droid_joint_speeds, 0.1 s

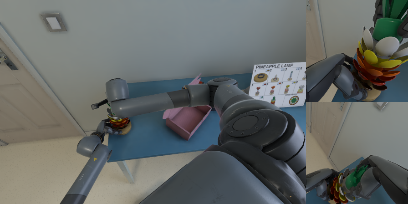R joints 38 53 -59 116 24 -78 78, 557 -135 184, -2 1 -100, 99 -14 -2, 42, tips 16 16 124, 26 74 125, 6 74 124, -14 67 121. L joints 19 10 -51 73 9 -24 78, 557 -104 28, -1 -72 -70, -100 -4 6, 43, tips 18 -4 123, 27 -83 125, 6 -44 73, -13 -41 65. Torso joints 730. Base. Head -35 50. Camera 108 -44 720, 53 -37 -76, -57 -82 0

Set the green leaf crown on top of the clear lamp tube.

[0.05, -0.61, 0.11, -0.38, -0.17, -1.12, 1.10, 0.72, 0.000, 0.000, 0.000, 0.000, 0.000, 0.000, 0.000, 0.000, 0.000, 0.000, 0.000, 0.000, 0.00, 0.00, 0.00, 0.00, -0.01, 0.00, 0.00, 0.56, 0.000, 0.000, 0.000, 0.000, 0.000, 0.000, 0.000, 0.000, 0.000, 0.000, 0.000, 0.000, 0.000, 0.000, 0.000, 0.00, 0.00, 0.00]
